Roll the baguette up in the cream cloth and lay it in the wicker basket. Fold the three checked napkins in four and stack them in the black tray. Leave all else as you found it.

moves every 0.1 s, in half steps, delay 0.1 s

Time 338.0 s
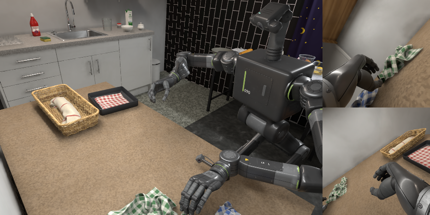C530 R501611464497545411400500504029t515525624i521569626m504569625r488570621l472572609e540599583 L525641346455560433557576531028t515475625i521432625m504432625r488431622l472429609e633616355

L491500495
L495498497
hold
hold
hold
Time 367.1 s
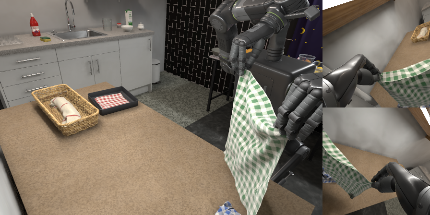C530 R563552400493599491402492480000t515540626i523552626m504551626r488547622l472549609e566523483 L558552328463593506593537506000t513460625i521449626m504451626r488453621l472451609e653565349

hold
hold
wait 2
B500500499
B500500493
B500500482
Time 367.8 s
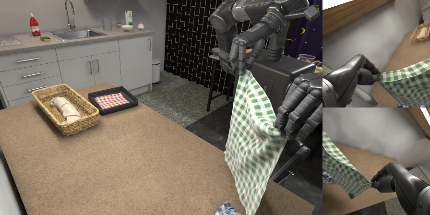C530 R563552400493599491402492480000t515540626i523552626m504551626r488547622l472549609e566523483 L558552328463593506593537506000t513460625i521449626m504451626r488453621l472451609e653565349

B500500469
B500499457
B499499447
B499499438
B499499431
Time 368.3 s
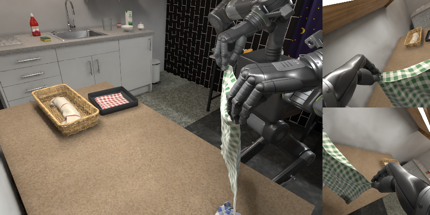C530 R552552412492599493400492495000t515540626i523552626m504551626r488547622l472549609e566523492 L536552342464593511593537493000t513460625i521449626m504451626r488453621l472451609e636565348

B500499425
B500499421
B499499419
B499499420
B499499423
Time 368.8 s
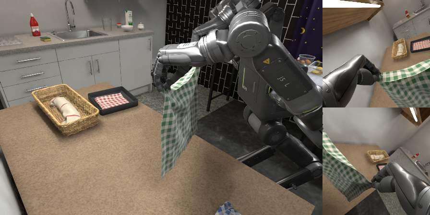C530 R535552438490599495403492522000t515540626i523552626m504551626r488547622l472549609e571523511 L501552375469593521587536467000t513460625i521449626m504451626r488453621l472451609e599565354

B500499428
B499499434
Lt504479492 B499500442
B500500451
B500500463
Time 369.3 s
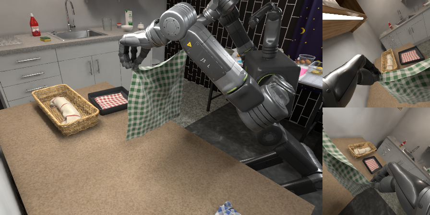C530 R527552465489599497411492545000t515540625i523552626m504551626r488547622l472549609e581523527 L479552412475593527577536447000t513460625i521449626m504451626r488453621l472451609e568565368

B500499475
B500499487
hold
R504498502
hold
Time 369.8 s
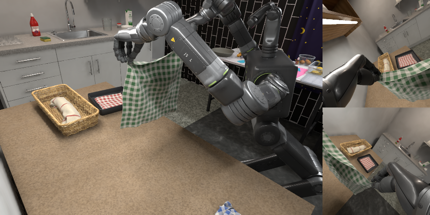C530 R526552472489599498414492551000t515540625i523552626m504551626r488547622l472549609e584523532 L475552422476593529573537442000t513460625i521449626m504451626r488453621l472451609e559565374

hold
hold
hold
hold
hold
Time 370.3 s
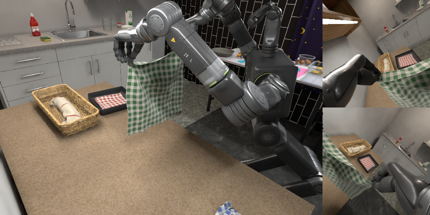C530 R526552472489599498414492551000t515540625i523552626m504551626r488547622l472549609e584523532 L475552422476593529573537442000t513460625i521449626m504451626r488453621l472451609e559565374

hold
hold
hold
hold
hold
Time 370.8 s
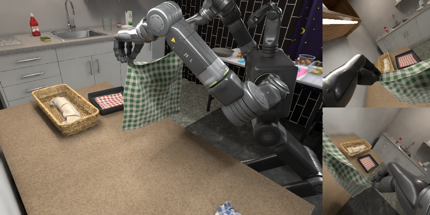C530 R526552472489599498414492551000t515540625i523552626m504551626r488547622l472549609e584523532 L475552422476593529573537442000t513460625i521449626m504451626r488453621l472451609e559565374

hold
hold
hold
hold
hold
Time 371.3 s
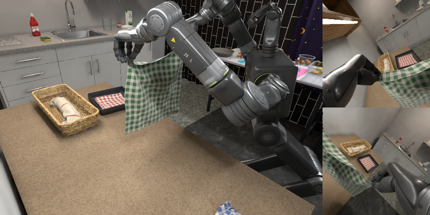C530 R526552472489599498414492551000t515540625i523552626m504551626r488547622l472549609e584523532 L475552422476593529573537442000t513460625i521449626m504451626r488453621l472451609e559565374

hold
hold
hold
hold
hold
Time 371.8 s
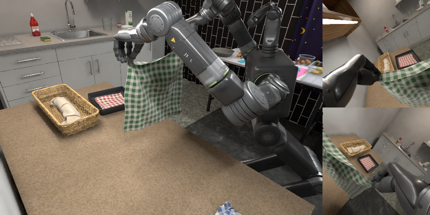C530 R526552472489599498414492551000t515540625i523552626m504551626r488547622l472549609e584523532 L475552422476593529573537442000t513460625i521449626m504451626r488453621l472451609e559565374

hold
hold
hold
hold
hold
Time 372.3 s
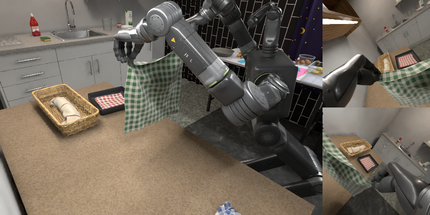C530 R526552472489599498414492551000t515540625i523552626m504551626r488547622l472549609e584523532 L475552422476593529573537442000t513460625i521449626m504451626r488453621l472451609e559565374

hold
hold
hold
hold
hold
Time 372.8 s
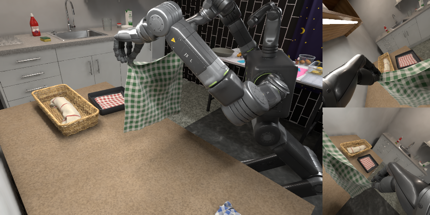C530 R526552472489599498414492551000t515540625i523552626m504551626r488547622l472549609e584523532 L475552422476593529573537442000t513460625i521449626m504451626r488453621l472451609e559565374

hold
hold
hold
hold
hold
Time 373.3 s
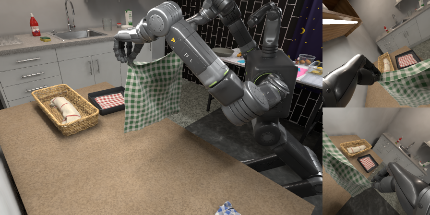C530 R526552472489599498414492551000t515540625i523552626m504551626r488547622l472549609e584523532 L475552422476593529573537442000t513460625i521449626m504451626r488453621l472451609e559565374

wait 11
R504502500500502500500 L504500500501500498500
R506506501500504500500 L503504499504502497500
R507512499498506499500 L504510497505502496500
R509514500498506499500 L503514495505502496500
R509516500499508497500 L505516496505502494500
R509518500499508497500 L505516496507504495500
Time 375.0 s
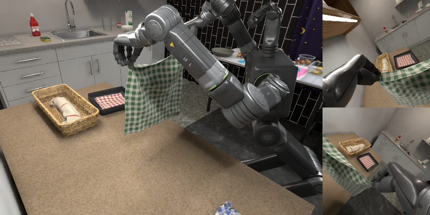C530 R527555471490599498416492554000t515540625i523552626m504551626r488547622l472549609e584524531 L475555421480593532574536443000t513460625i521449626m504451626r488453621l472451609e559566373

R510518498497510496500 L505518496508504493500
R510520498496510498500 L503518495508502493500
R510520498498510499500 L503518495506502492500
R511520501499508497500 L505518496506502492500
R509516500499508497500 L505516496505504494500
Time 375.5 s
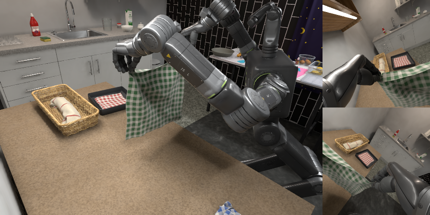C530 R529560470491600497421495561000t515540625i523552626m504551626r488547622l472549609e582525530 L475560420486591538574535443000t513460625i521449626m504451626r488453621l472451609e560569372

R509514500498506499500 L504514497505502496500
R507510499500504500500 L503510499504502497500
R505506503500504500500 L504504500504502497500
hold
hold
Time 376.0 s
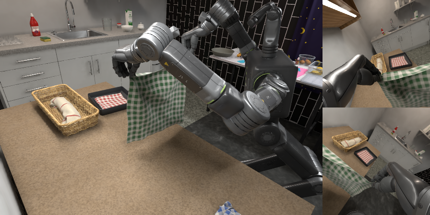C530 R530563470492600497424496564000t515540625i523552626m504551626r488547622l472549609e581526530 L476563419490590542574535443000t513460625i521449626m504451626r488453621l472451609e560571371

hold
hold
hold
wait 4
R503506504498500499500 L501508503
R499516506498502499500 L500518504
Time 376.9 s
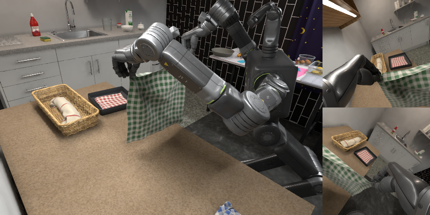C530 R530563470492600497424496564000t515540625i523552626m504551626r488547622l472549609e581526530 L476563419490590542575535443000t513460625i521449626m504451626r488453621l472451609e560571371

R494526512 L497530505
R488532519502502501500 L493534510
R483534525e491508513 L487540516
R479534528501502503500 L481538524
R477530531501502503500 L478536529
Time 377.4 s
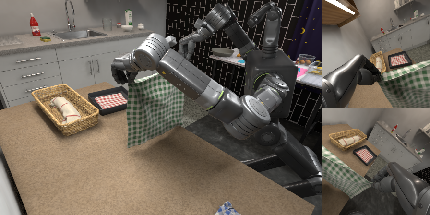C530 R528570473493600497424496565000t515540625i523552626m504551626r488547622l472549609e579528532 L474570420490590542575535443000t513460625i521449626m504451626r488453621l472451609e560574370

R476528533 L475532532e486500511
R475526532502500501500 L474530534e484500514
R474528534 L472528533
R474526534503500504500 L473528535
R473526535e479526523 L471528535
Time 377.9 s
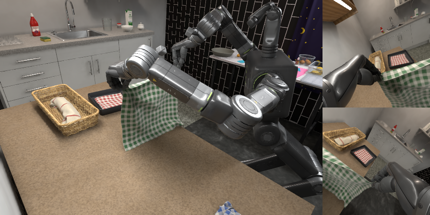C530 R521577481491600499425494566000t515540625i523552626m504551626r488547622l472549609e576530538 L467579428491590542574535443000t513460625i521449626m504451626r488453621l472451609e556575373

R471522535e474534525 L470524536
R471524535502500501500 L470524536
R470522536 L470522536499498502500
R473524535501500503500e480528521 L470522536
R473522535501500503500e477536527 L470522536
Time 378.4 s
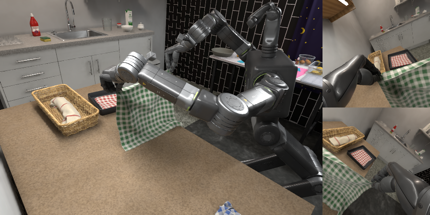C530 R513584489490600500425492566000t515540625i523552626m504551626r488547622l472549609e571536545 L459586436490590542575534443000t513460625i521449626m504451626r488453621l472451609e550577379

R473524535501500503500e479534523 L470524536
R471524535 L470526536
R474524534503500504500e485532521 L471524535
R474526534e481538519 L473524535
R474526534503500504500e485532517 L473526535
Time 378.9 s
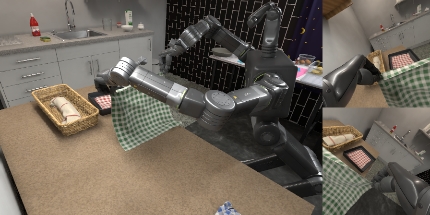C530 R505590497488599501425490566000t515540625i523552626m504551626r488547622l472549609e567544551 L451593445490590542575534443000t513460625i521449626m504451626r488453621l472451609e544579387

R474526534 L473526535
R475528532503500504500 L473526535502498501500
R474528534 L471526535
R474528534503502504500 L471528535501496503500
R474526534 L473528535
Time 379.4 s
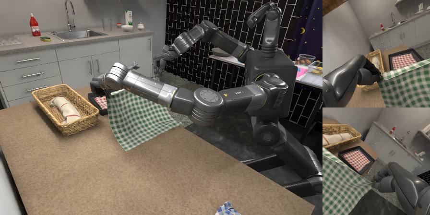C530 R498598505486599503425488565000t515540625i523552626m504551626r488547622l472549609e564550556 L443600453490590542575535444000t513460625i521449626m504451626r488453621l472451609e538581396

R475526532503500504500 L474528534
R475528532 L474528534500498500500
R475528532503500504500 L474528534
R478526529 L477526531499498502500
R481520524 L481520524499498502500
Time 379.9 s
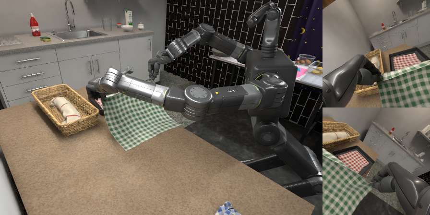C530 R491605513484599505426485565000t515540625i523552626m504551626r488547622l472549609e563555559 L436608461489590542576535445000t513460625i521449626m504451626r488453621l472451609e533584408

R486514518501500503500 L486512518
R493508514 L494508512
R498502508 L498502508
hold
L504496502
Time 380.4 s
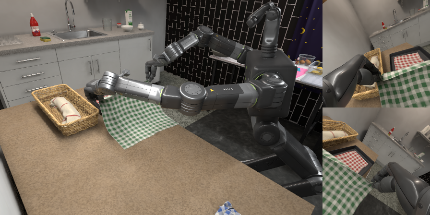C530 R487609517483598506426483565000t515540625i523552626m504551626r488547622l472549609e562558561 L432612465488590542576536446000t513460625i521449626m504451626r488453621l472451609e531585417

hold
hold
R509500496 L511498497502498501500
R514502489501500503500 L516498490
R523504478503500504500e498494486 L523500481501500503500e514506451
R527506473504502505500 L530502477501502503500e516506447
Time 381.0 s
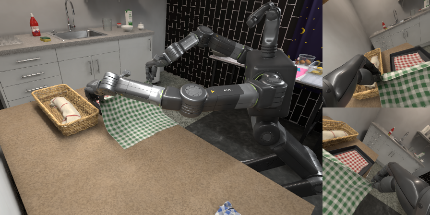C530 R488609516482598506426483565000t515540625i523552626m504551626r488547622l472549609e562558561 L432612464487590543577536447000t513460625i521449626m504451626r488453621l472451609e531586413

R532510472504502505500 L534506473504502502500e521510441
R534514468504500506500 L534508473504500502500
R532514469504500506500 L532510473504500502500
R532516469504500505500e491514478 L532510473503500504500
R533518470504500505500e487530482 L532514473504500505500
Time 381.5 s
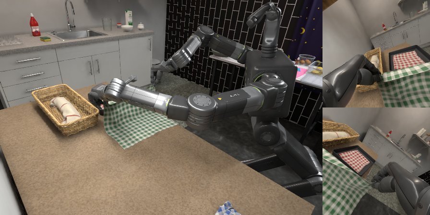C530 R495612508478597509428477565000t514540625i523552626m504551626r488547622l472549609e562557556 L439614458485588544576539447000t513460625i521449626m504451626r488453621l472451609e537588398

R533520470506498505500e484542483 L530514473504500505500
R532524469506498505500e484548483 L530520473504500505500
R529522470505498507500e487544482 L529518474506500505500
R531526471504498506500e487550482 L530524473506500505500
R530526473504498506500e489546478 L529524474506500505500
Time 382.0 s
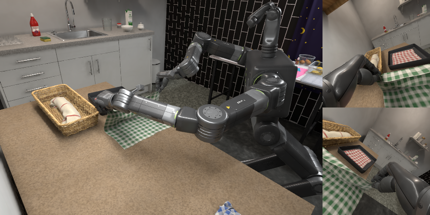C530 R502618501473595514428471563000t514540625i523552626m504551626r488547622l472549609e559566552 L446619451482586548574544449000t513460625i521449626m504451626r488453621l472451609e544592387

R530526473504498505500e490548477 L528524476504500506500
R529526474506496505500e492540476 L527524478504498506500
R530528473504494506500e493542478 L525526477504498505500
R529528474504492506500e496542482 L525526477506498505500
R529530474503492504500e497540485 L525526477506500505500
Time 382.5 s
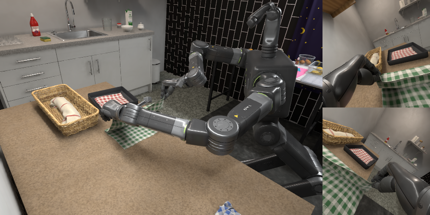C530 R508624494468593516428465560000t514540625i523552626m504551626r488547622l472549609e556576548 L452626445477583551572549452000t513460625i521449626m504451626r488453621l472451609e551597379

R529530474504490505500e498540481 L525526477504500505500
R528532476504490505500e498546481 L524530479504498505500
R525530477504492506500e500552482 L523530481504498505500
R522528480502492505500e501544485 L522528484504498505500
R521522481 L519520485
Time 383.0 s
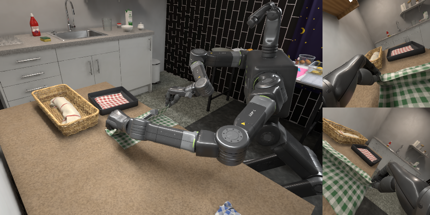C530 R514632487463591517425460553000t514540625i523552626m504551626r488547622l472549609e556587544 L457633439473580554571554455000t513460625i521449626m504451626r488453621l472451609e558602374

R517518489501496503500 L514514489503500504500
R513512493502496501500 L510510494
R506506496 L505506498
hold
hold
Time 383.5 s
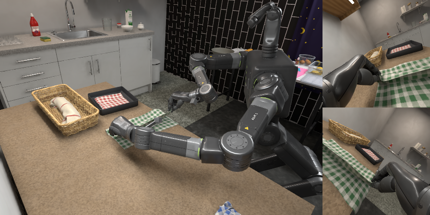C530 R517637484461590516424458549000t515540625i523552626m504551626r488547622l472549609e556592542 L460637436471578556570557456000t513460625i521449626m504451626r488453621l472451609e562605372

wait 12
R505500498 L505498498
R509502496500498500500 L509500496
R514504491498496499500 L514502491499498502500
R514504489498494499500 L515502488
R516506486498492499500e502518496 L516504486498500504500
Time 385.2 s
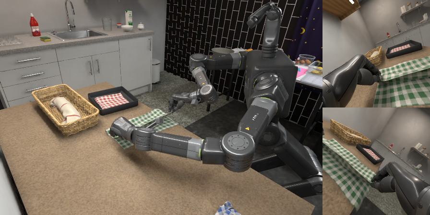C530 R518637483461591516423459549000t515540625i523552626m504551626r488547622l472549609e556592541 L461638435471578555570557456000t513460625i521449626m504451626r488453621l472451609e563606371

R518508487499492497500e503524495 L516506486500500504500e517516493
R518510487497492496500e505526496 L518510487e519520494
R516512486497492496500e505524496 L518510487498500504500e520518492
R516512486497492496500e504526497 L518508487498500504500e517514493
R518512487498492495500e504526497 L517510489498500504500
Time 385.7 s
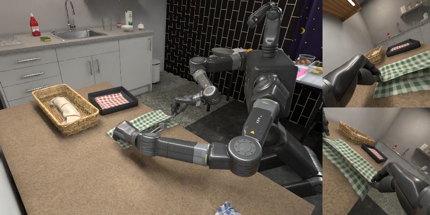C530 R522640479462592512419461544000t515540625i523552626m504551626r488547622l472549609e557597541 L465640432468578555568559456000t513460625i521449626m504451626r488453621l472451609e567608369

R514510489498492495500e504524500 L514510489
R512508490497492496500e506524501 L514508491500500504500
R510506494497494496500e506524501 L510506494e512518499
R509504496e505520498 L508502497e508518502
Re504514497 L504502500
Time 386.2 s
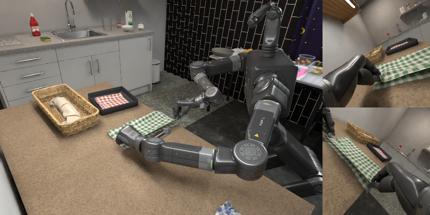C530 R525643476465593508415465539000t515540625i523552626m504551626r488547622l472549609e558603541 L467643429466577554567560456000t513460625i521449626m504451626r488453621l472451609e571610367

hold
L502498501
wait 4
Rt502516495i498491497m500496498r500502500l499502500 Lt504482493i499510496m500504497r500498500l500498500
Rt501504497i499503500m500504499r500508500l499507501 Lt503494497i500499499m500495499r499492501l499493501
Rt501491499i499511500m500514500r499518501l499517501 Lt502508499i500488500m500490498r499480502l499483501
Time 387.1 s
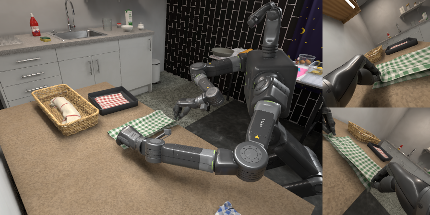C530 R526643476466594507415466539000t515540625i522552626m504551626r488547621l472549609e559605541 L468644428466577554567560456000t513461625i521449626m504451626r488453621l472451609e572612368

Rt501486499i499510499m500512500r500514500l500518500 Lt502512499i500484500m500486500r500485501l500482500
Rt500486500i499514499m500512500l501512499 Lt502514500i500483499m500486501r501492499
Ri500509499m500505499r500506500l501506499 Lt501508500i500491499r501495499l501494499
Rt500498500i500504500r500505500 Lt500503500i500497500r500496499
Rl500501500
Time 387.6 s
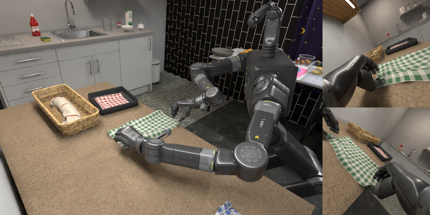C530 R526643476466594507415466539025t515527624i521567626m504567625r487564622l472569609e558605541 L468644428466577554567560456025t515474624i521432625m504434625r488435622l472431609e572612368

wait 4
L502496501
R504496500 L503494499
R508494497 L505492496
R513492496e496484491 L507490490
R516490495e493468487 L507488486e509502496
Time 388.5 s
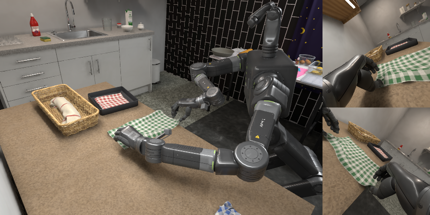C530 R526643475466594507415466539026t515526624i521567626m504567625r487568622l472570609e558605541 L468643428466577554567560456027t515474624i521432625m504433625r487432621l472430609e572611367

R518484491e490452484 L509484482e512502495
R521478490e492446480 L509478482e511496492
R521468490e492442480 L510470480
R519460494e493440483 L508460484
R515454497e497440485 L506452488
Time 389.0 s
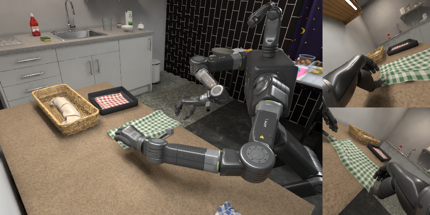C530 R530638473465594507415465539026t515526624i521567626m504567625r487568622l472570609e557594538 L470639423466577554567560456027t515474624i521432625m504433625r487432621l472430609e575610365

R511450497e498442490 L504446493
R505446498e501446494 L504444497
R504456500e501462494 L504458502
L504476502
R501492503
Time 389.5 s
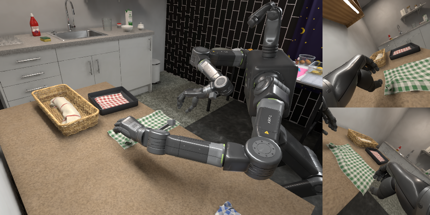C530 R532627472466594507415466539026t515526624i521567626m504567625r487568622l472570609e556581536 L470627422466577554566560456027t515474624i521432625m504433625r487432621l472430609e575603363

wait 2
L502496501
hold
R500498504499498502500t500494500i500506500m500506500r500506500l500505500 L505496507499498502500t500505500i500495500m500494500r500494500l500494500
R495496509499494506500t500491500i500509500m500509500r500509500l500509500 L512494515501496503500t500508500i500492500m500491500r500491500l500491500
R489494517498490513500 L526492524503494504500
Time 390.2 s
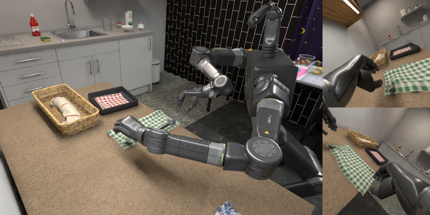C530 R532627472465594507415466539028t515525624i521568626m504569625r487569622l472571609e556580536 L470627422465577554567561456029t515475624i521431625m504431625r487430621l472429609e576603362

R484490523498486517500e499508538 L535488533504492506500
R478490529496484521500e499520551 L543490542505490507500t500502500
R475490532495482522500e501526559 L547488549505488507500e530490486
R472490533497480523500e504524563 L549490550505488507500
R472490533497480523500e506516566 L549486550506488510500
